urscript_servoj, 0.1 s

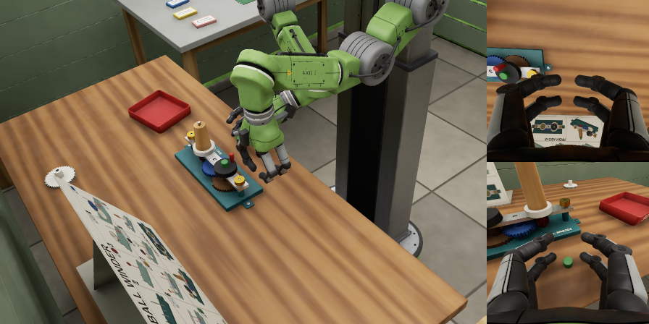R joints -74 -38 36 78 77 109 -19, 357 -77 890, 87 -33 -37, -36 -93 0, 40, tips 18 -28 147, 18 28 147, -18 28 147, -18 -28 147. L joints 1 -23 71 66 64 -153 -26, 458 203 999, 0 0 -100, -1 100 0, 18, tips 18 17 131, 18 -17 130, -18 -17 130, -18 17 130. Torso joints 810. Base. Camera 907 908 1780, -37 -65 -67, -82 57 -10
servoj([-1.2947, -0.6626, 0.6218, 1.3580, 1.3460, 1.8959, -0.3395]) # right
rq_move(174) # right
set_thumb([0.018, -0.028, 0.147]) # right
set_index([0.018, 0.028, 0.147]) # right
set_middle([-0.018, 0.028, 0.147]) # right
set_ring([-0.018, -0.028, 0.147]) # right
servoj([0.0147, -0.4004, 1.2465, 1.1534, 1.1194, -2.6663, -0.4518]) # left
rq_move(219) # left
set_thumb([0.018, 0.017, 0.131]) # left
set_index([0.018, -0.017, 0.130]) # left
set_middle([-0.018, -0.017, 0.130]) # left
set_ring([-0.018, 0.017, 0.130]) # left
set_torso([0.810])
set_base([0.000, 0.000, 0.0000])

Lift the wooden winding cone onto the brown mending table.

servoj([-1.2733, -0.7270, 0.6847, 1.4479, 1.3699, 1.9073, -0.4381]) # right
rq_move(173) # right
set_thumb([0.018, -0.027, 0.147]) # right
set_index([0.018, 0.027, 0.147]) # right
set_ring([-0.018, -0.029, 0.147]) # right
rq_move(220) # left
set_thumb([0.018, 0.017, 0.130]) # left
